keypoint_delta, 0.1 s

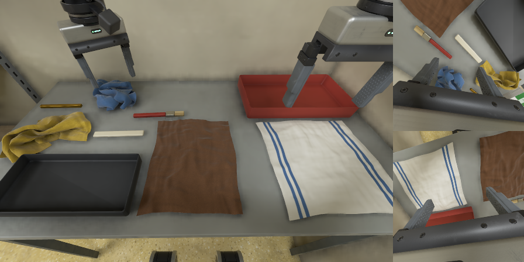R 214 172 223, 0 100 0, -100 0 0, 110. L -204 220 372, 0 100 0, -83 0 -56, 80. Base. Head 0 49. Camera 418, 0 75 66, 100 0 0

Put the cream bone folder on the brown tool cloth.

R500500500 L493519497513501491486501510 B500500500 E500501
